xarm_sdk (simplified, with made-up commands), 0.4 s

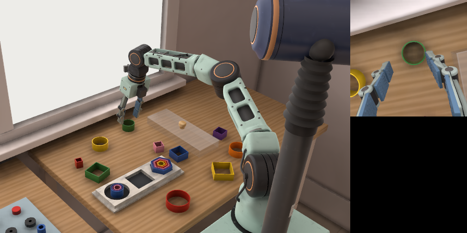R 740 -143 74, 22 0 -98, 0 -100 0, 64. Base. Camera -376 784 970, 58 -62 -52, -70 -71 7
arm.set_servo_cartesian([740.4, -142.7, 74.5, -180.0, -12.7, 0.1])
arm.set_gripper_position(394)
base.move(0.0, 0.0, 0.0)

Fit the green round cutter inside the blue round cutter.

arm.set_servo_cartesian([753.6, -155.4, 71.7, -180.4, -13.7, 0.3])
